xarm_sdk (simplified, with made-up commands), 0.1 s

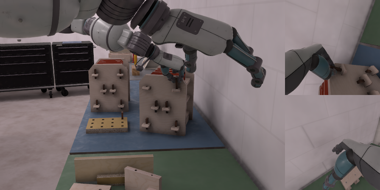R 905 -434 456, 48 51 -72, 73 -69 0, 119, tips 21 -14 152, 34 129 154, 9 130 155. L 949 276 283, 31 58 -76, -94 33 -13, 0, tips 23 -44 153, 25 -68 155, 9 -56 79. Base. Camera 705 -1005 565, 7 96 -26, 100 -7 -1
right.set_servo_cartesian([904.8, -434.0, 455.5, -179.8, -44.2, 46.4])
right.set_gripper_position(850)
right.move_thumb(21.2, -13.8, 151.8)
right.move_index(33.6, 129.0, 154.0)
right.move_middle(9.0, 130.0, 154.6)
left.set_servo_cartesian([949.0, 276.3, 282.7, -170.5, 39.8, -103.3])
left.set_gripper_position(0)
left.move_thumb(23.5, -44.3, 152.7)
left.move_index(24.5, -68.1, 155.0)
left.move_middle(8.8, -56.1, 79.1)
base.move(0.0, 0.0, 0.0)

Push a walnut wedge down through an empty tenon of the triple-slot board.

right.set_servo_cartesian([904.6, -433.2, 455.9, -179.9, -44.1, 46.4])
right.move_thumb(21.2, -13.7, 152.1)
right.move_index(33.6, 129.6, 154.0)
right.move_middle(8.9, 130.2, 154.6)
left.set_servo_cartesian([949.8, 279.7, 283.8, -171.9, 34.8, -107.7])
left.set_gripper_position(2)
left.move_thumb(24.9, -60.3, 147.7)
left.move_index(27.1, -51.7, 148.8)
left.move_middle(8.8, -55.6, 79.0)
base.move(-0.1, 0.0, 0.0)
